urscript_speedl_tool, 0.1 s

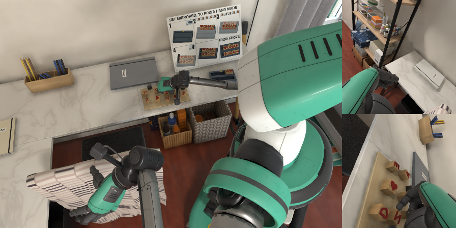R -74 947 812, 8 91 40, -98 1 18, 17, tips 15 24 124, 15 70 125, 6 44 74, -10 40 66, -22 39 60. L -259 603 189, -72 60 36, 28 -22 93, 96, tips 15 12 123, 21 -106 124, 4 -106 125, -13 -107 122, -28 -104 102. Base. Camera 981, -4 81 58, 100 5 0

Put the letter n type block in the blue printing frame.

speedl(in_tool([0.000, 0.000, 0.000, 0.00, 0.00, 0.00]), a=5) # right
rq_move(224) # right
set_thumb([0.000, 0.000, 0.000]) # right
set_index([0.000, 0.000, 0.000]) # right
set_middle([0.000, 0.000, 0.000]) # right
set_ring([0.000, 0.000, 0.000]) # right
set_little([0.000, 0.000, 0.000]) # right
speedl(in_tool([0.000, 0.000, 0.000, 0.00, 0.00, 0.00]), a=5) # left
rq_move(0) # left
set_thumb([0.000, 0.000, 0.000]) # left
set_index([0.000, 0.000, 0.000]) # left
set_middle([0.000, 0.000, 0.000]) # left
set_ring([0.000, 0.000, 0.000]) # left
set_little([0.000, 0.000, 0.000]) # left
set_base([0.000, 0.000, 0.00])
